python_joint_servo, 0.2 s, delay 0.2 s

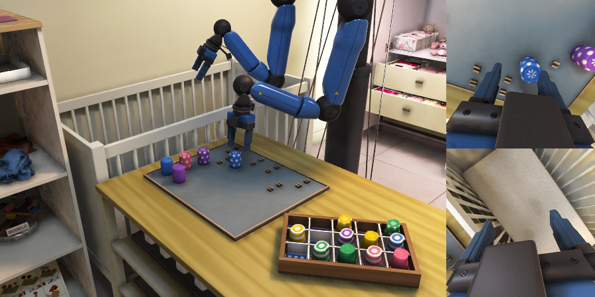R joints 29 -1 143 0 -111 -18, 405 -395 1026, 46 -25 -85, -23 -96 16, 94. L joints -25 4 110 -8 -109 48, 445 77 869, 13 8 -99, 44 -90 -1, 63. Torso joints 687. Base. Camera 1108 1369 1555, -38 -82 -43, -90 43 -3
right.servo_j([0.504, -0.015, 2.500, 0.000, -1.937, -0.309])
right.gripper.move(0.094)
left.servo_j([-0.434, 0.076, 1.920, -0.133, -1.902, 0.845])
left.gripper.move(0.063)
torso.move(0.687)
base.move(0.000, 0.000, 0.000)

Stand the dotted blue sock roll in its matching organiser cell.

right.servo_j([0.504, -0.015, 2.500, 0.001, -1.937, -0.309])
left.servo_j([-0.490, 0.107, 1.836, -0.129, -1.853, 0.908])
